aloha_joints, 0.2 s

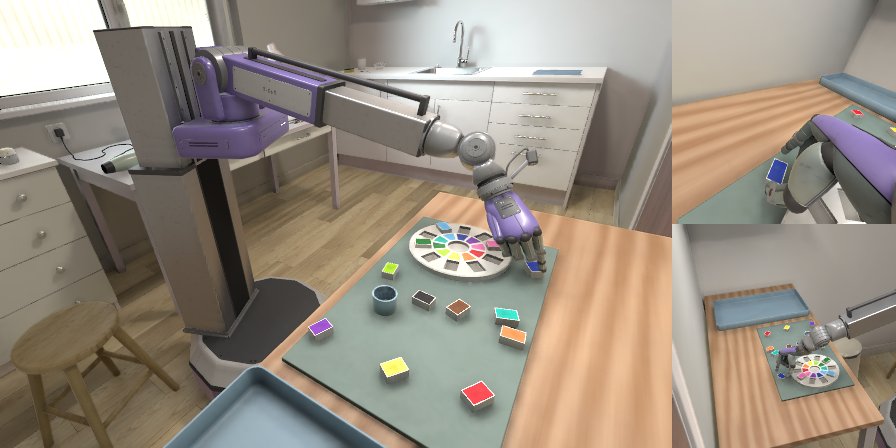R joints 21 78 227 -32 -43 87, 813 -343 848, 44 6 -90, 13 -99 0, 23, tips 15 18 122, 15 77 123, 6 36 87, -9 31 78, -18 32 70. Torso joints 671. Base. Camera 587 -959 1245, -22 85 -48, 97 22 -6
[0.365, 1.359, 0.227, -0.557, -0.742, 1.524, 0.25, 0.015, 0.018, 0.122, 0.015, 0.077, 0.123, 0.006, 0.036, 0.087, -0.009, 0.031, 0.078, -0.018, 0.032, 0.070, 0.671, 0.000, 0.000, 0.000]

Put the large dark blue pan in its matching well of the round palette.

[0.366, 1.358, 0.228, -0.557, -0.742, 1.522, 0.25, 0.015, 0.018, 0.122, 0.015, 0.077, 0.123, 0.006, 0.036, 0.087, -0.009, 0.031, 0.078, -0.018, 0.032, 0.071, 0.671, 0.000, 0.000, 0.000]
